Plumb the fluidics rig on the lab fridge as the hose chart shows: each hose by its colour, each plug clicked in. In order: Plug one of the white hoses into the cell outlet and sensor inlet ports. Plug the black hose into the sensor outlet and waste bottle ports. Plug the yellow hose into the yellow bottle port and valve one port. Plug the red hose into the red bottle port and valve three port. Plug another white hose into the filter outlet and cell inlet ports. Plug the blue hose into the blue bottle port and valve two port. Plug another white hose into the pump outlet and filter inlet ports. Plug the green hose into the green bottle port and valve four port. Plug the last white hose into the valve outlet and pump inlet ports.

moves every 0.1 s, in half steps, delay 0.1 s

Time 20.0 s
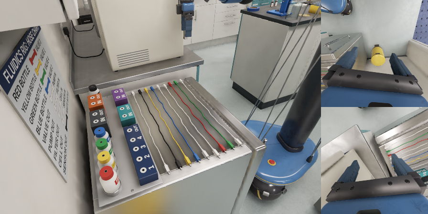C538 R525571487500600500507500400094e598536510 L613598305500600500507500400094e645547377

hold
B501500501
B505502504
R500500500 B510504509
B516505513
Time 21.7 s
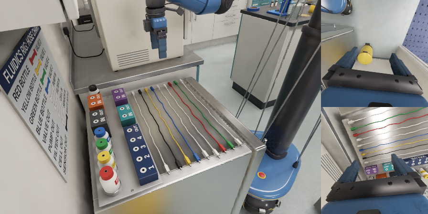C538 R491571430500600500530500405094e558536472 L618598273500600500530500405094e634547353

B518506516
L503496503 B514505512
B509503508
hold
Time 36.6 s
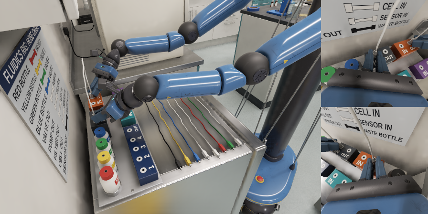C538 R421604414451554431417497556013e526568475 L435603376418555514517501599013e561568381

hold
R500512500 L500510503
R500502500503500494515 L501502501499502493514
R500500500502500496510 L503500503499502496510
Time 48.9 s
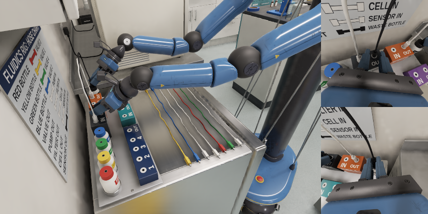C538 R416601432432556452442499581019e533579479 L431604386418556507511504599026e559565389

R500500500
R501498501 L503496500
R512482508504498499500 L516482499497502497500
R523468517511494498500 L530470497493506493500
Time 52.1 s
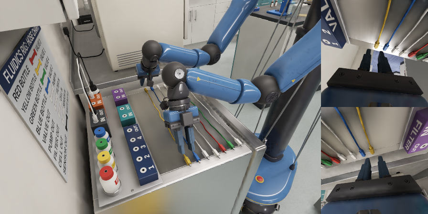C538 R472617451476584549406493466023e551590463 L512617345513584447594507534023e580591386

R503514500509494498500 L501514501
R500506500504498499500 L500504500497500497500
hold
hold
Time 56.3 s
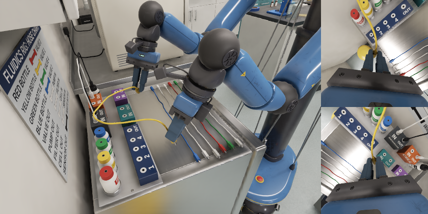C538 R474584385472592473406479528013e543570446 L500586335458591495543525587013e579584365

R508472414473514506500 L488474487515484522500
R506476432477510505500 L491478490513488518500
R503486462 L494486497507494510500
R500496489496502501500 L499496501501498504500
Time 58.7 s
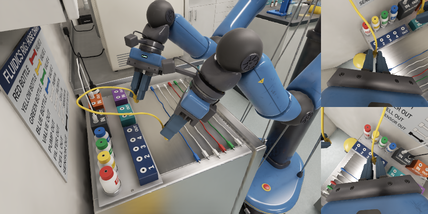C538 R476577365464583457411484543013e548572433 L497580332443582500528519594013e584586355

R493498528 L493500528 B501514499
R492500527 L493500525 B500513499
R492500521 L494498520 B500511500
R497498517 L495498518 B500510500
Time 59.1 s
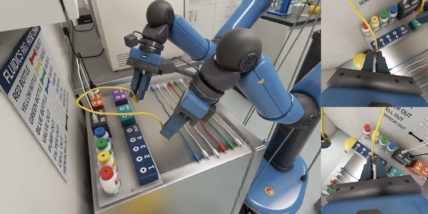C538 R475577365464583457411484543013e549574430 L497580332443582500528519594013e585586352

R496498517 L495498518 B500509500
R497500514 L497500514 B500507500
R497500508 L497498508 B501504500
hold
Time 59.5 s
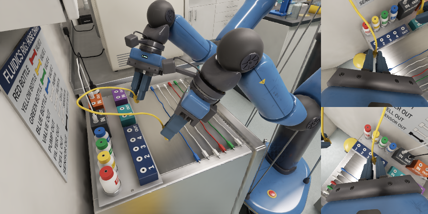C538 R476577365464583457411483543013e550574428 L497580331443582500528519594013e586586351

R500498503
R500498503 L500500503
hold
hold
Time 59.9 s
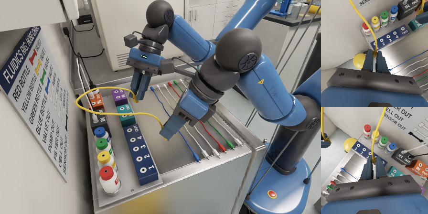C538 R475577365464583457411484543013e549574428 L496580332443582500528519594013e586586350

hold
hold
hold
R477500472489506502500 L486516502507494510500
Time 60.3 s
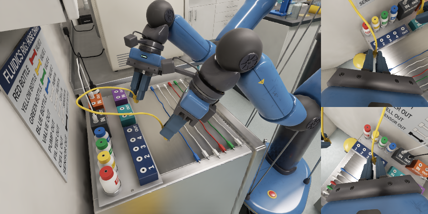C538 R475577365464583457411484543013e549574428 L496580332443582500528519594013e586586350

R453500443477512505500 L472532502513486520500
R439498425472514505500 L463542499517482525500
R434500420467516506500 L460544498519482526500
R432504421466516507500 L459548500517480528500
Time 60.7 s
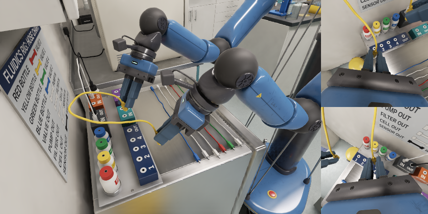C538 R465577352458574448416490553013e547568425 L490588332432573502516512598013e592592352

R436512425467516509500 L460550501517480528500
R454522444474514507500 L469546502515486522500
R473534468483508505500 L479542501511492515500
R489546485491504502500 L484538501505494509500
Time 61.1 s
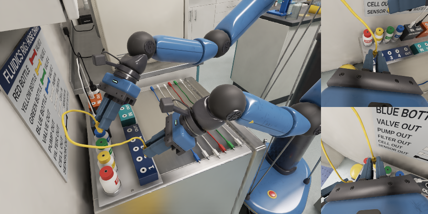C538 R453580339450561439422497562013e545562422 L482597332421561501503503600013e597596354

R496550496496502501500 L490534501
R500548500496502501500 L493528501
R501540501 L494524500501500501500
R501524501 L497516500
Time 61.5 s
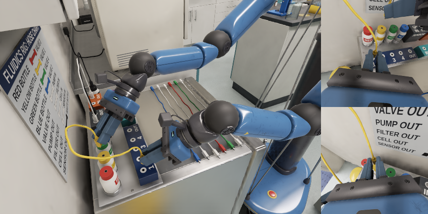C538 R452591337448557437423500564013e546563422 L480605332418558500500500600013e599598355

R500506500
L500500500
hold
hold
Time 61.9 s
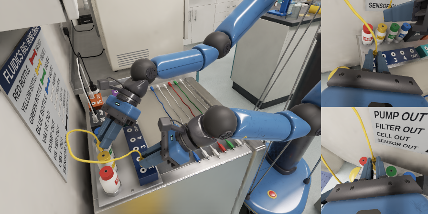C538 R452594337447557437423500564013e546564423 L479607332418557500500500600013e599598355

R500500500
hold
hold
R500506500 L500506500
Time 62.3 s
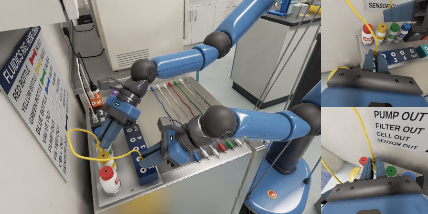C538 R452594337447557437423500564013e546564423 L479607332418557500500500600013e599598355

R500514500 L500514500
R500518500497500500500 L500518500499498501500
R501520501 L500516500
R500518503 L500516500
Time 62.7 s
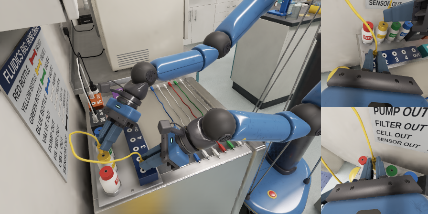C538 R452597336448557437423500564013e546564423 L479610332418557500500500600013e600599356

R500516500 L500516500
R500520500 L500520500
R500524500 L500524500
R500528500503500497500 L500528500
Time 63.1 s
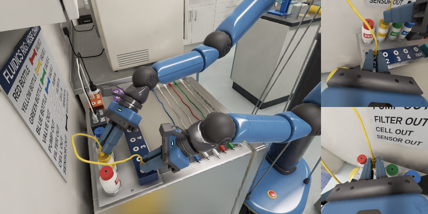C538 R452599337447555436423500564013e546564423 L479612332417555499499501600013e601599356

R500532500 L500532500
hold
hold
R500512500 L500512500
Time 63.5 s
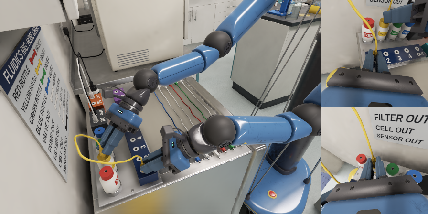C538 R452601337446555436423500564013e546564423 L479613332416554499499501600013e602600356

R500502500504500496514 L500502500502500493514
R501500501503500497510 L500500500503500494510
hold
L501500501499500499500
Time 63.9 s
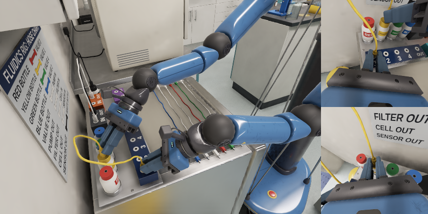C538 R451601337447556437423500564013e546565423 L479613332418557500499499600013e601599356

hold
L500498500
R501496501501500499500 L501496499
R511480512507498499500 L516480499496504496500
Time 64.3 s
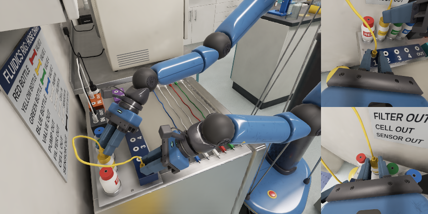C538 R452601337447557437423500564023e546565423 L479613332418557499499500600023e601599356

R522462526513494499500 L533462500490508493500
R534458540516492499500 L541460500488510490500
R543462550520490498500 L541466503485510487500
R554468564527486497500 L540474502479514484500
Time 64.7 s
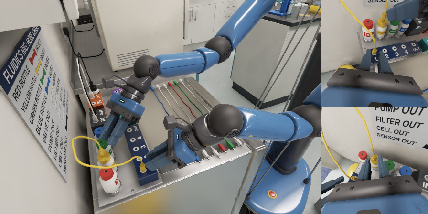C538 R457593343451563440420495560023e549573426 L486606332422562499505507600023e602600356

R562474579533484497500 L540482502474518481500
R563482586535484497500 L539488504473518479500
R560490589535484497500 L541492509474518478500
R553500596534484496500 L542496513475518479500
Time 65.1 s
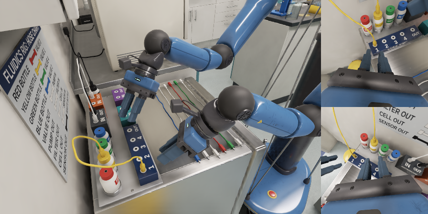C538 R471588361458577452414483548023e553581431 L495602332431572496520525595023e601599356

R547510601536484494500 L545498516475518479500
R537516602534484496500 L547500522475516479500
R531522605534484496500 L549502526475516479500
R530524606533484497500 L547502527475516479500
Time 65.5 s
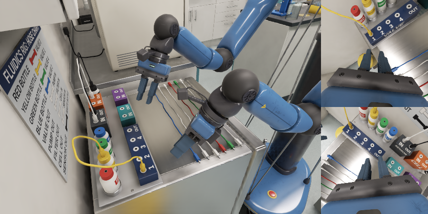C538 R480590380464587467409475534023e555585436 L504602336441580490535536586023e602600359

R528524604531484501500 L549502526477516481500
R530524603528486510500 L549502526477516481500
R530524603525486518500 L549502526475516479500
R530524603528484518500 L549504526475518479500
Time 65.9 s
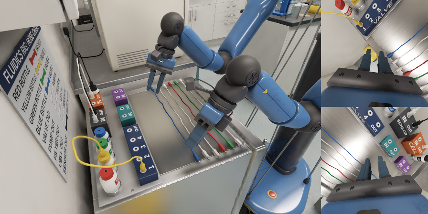C538 R486595403464592483407467517023e560593444 L514602341451585482551545573023e605602363

R529526602531486515500 L546506526475518479500
R526528593535486511500 L541508524475516482500
R522528586538486506500 L539512521475516482500
R521528579537488501500 L536516518477516481500
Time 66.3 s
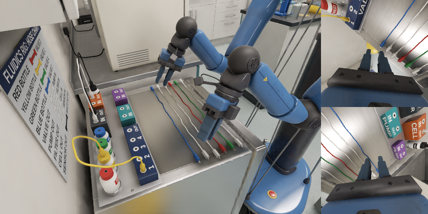C538 R493601425454589498411454498023e572602453 L525604347461587471567549556023e608604368

R520528574537490499500 L535518517478514482500
R520528574538490494500 L533518518478514485500
R520528572537490490500 L533518518478516485500
R521530570536492489500 L533518518477516483500
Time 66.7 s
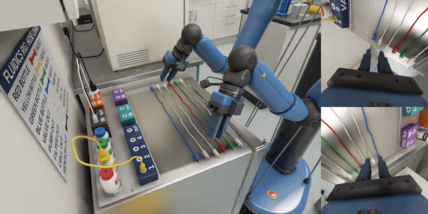C538 R498608444455587522412461475023e581607459 L533608352469585458580547536023e616607373

R520530569536494486500 L532518517477516483500
R517528563535494484500 L531520515478514482500
R515526552529496484500 L525520512481512482500
R509526533523498487500 L515522508484510485500
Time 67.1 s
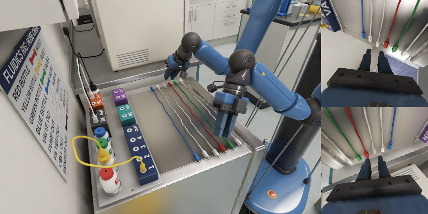C538 R502614458463583542410479462023e585609461 L540612355474581447589541519023e622609375

R505526514520498489500 L507524505488508487500
R503518503513498493500 L501516501492504491500
L500506500
R500500500
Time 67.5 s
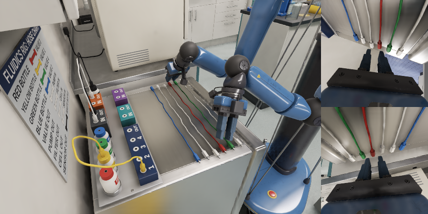C538 R503619462468580551409490459023e586609461 L542616356478578441593535511023e623610376

hold
hold
R500500500 L500502500
hold
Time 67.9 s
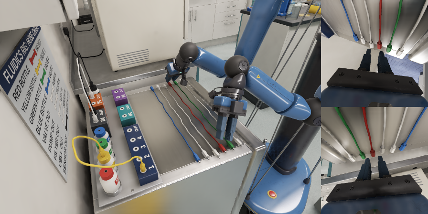C538 R503619462468580551409490459023e586609461 L542616356478578441593535511023e623610376

R500502500e508490503 Le507488499
Re511480506 Le511480498
Re513478505 Le513476496
Re513476505 Le513476496
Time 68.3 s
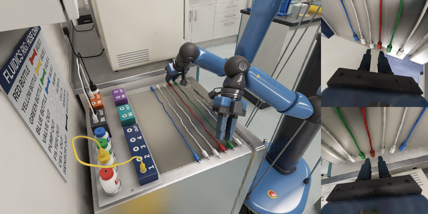C538 R503619462468580551409490459023e588606462 L542617356478578441593535511023e625606375

Re514472506 Le514470498
Re514468506 Le516466496
Re514464506 Le516464496
Re514464506 Le514462498
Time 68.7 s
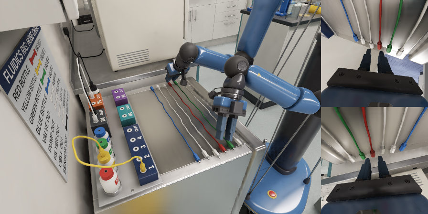C538 R503619462468580551409490459023e590600463 L542617356478578441593535511023e627601375

Re513462505 Le513462496
Re513462505 Le513462496
Re510462505 Le511462498
Re510464505 Le509464498
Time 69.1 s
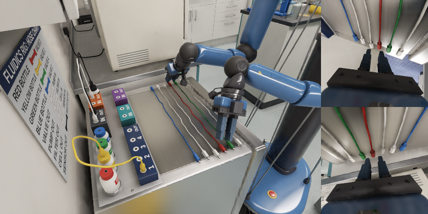C538 R503619462468579551409490459023e592592464 L542617356478578441593535511023e630592374

Re508468503 Le507468499
Re506472503 Le507470499
Re506476503 Le504474499
R503498500e504480502 Le504480499
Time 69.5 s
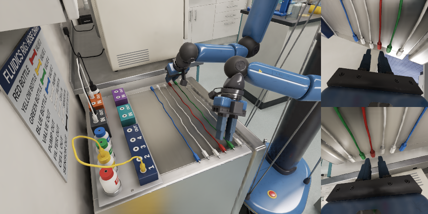C538 R503619462468580551409490459023e593584465 L542617356478578441593535511023e632585374

Re504486502 L500498500
R500498500
hold
hold
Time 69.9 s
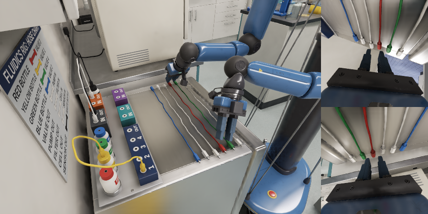C538 R503619462468580551409490459023e594581465 L542617356478578441593535511023e632582374

hold
R500500500500502497500 L501502499500496492500
R500504500500504494500 L503508500502490482500
R500506500500504494500 L500512500505484476500
R499508501502504493500 L499514501505482473500
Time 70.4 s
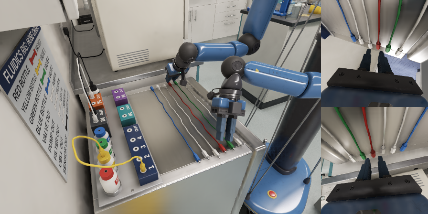C538 R503619462470580552409492460023e593581464 L542618356485579441595528515023e628581375

R499508501500506492500 L500516500505482473500
R501508501500506492500 L501516499505482473500
R503512500500504492500 L503516500504484478500
R501516499500504494500 L501518501504488483500
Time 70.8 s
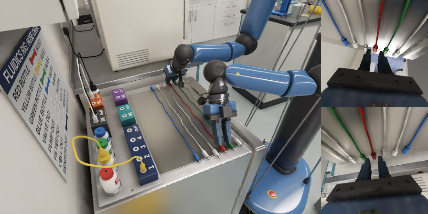C538 R503621462477581553407497464023e589580463 L542621356510582444595508529023e615577376

R500518500 L500518500503494492500
R501516501 L500514500
L501508501500500500500
R501502499
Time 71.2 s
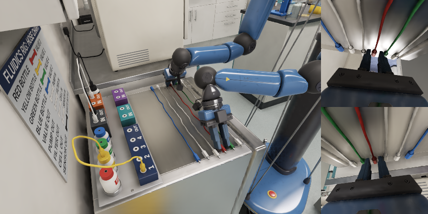C538 R503625462480582554406500465023e588580463 L542625356520582446594500534023e610575376

L500500500
R500502500500500500477 L500500500500500500477
hold
hold
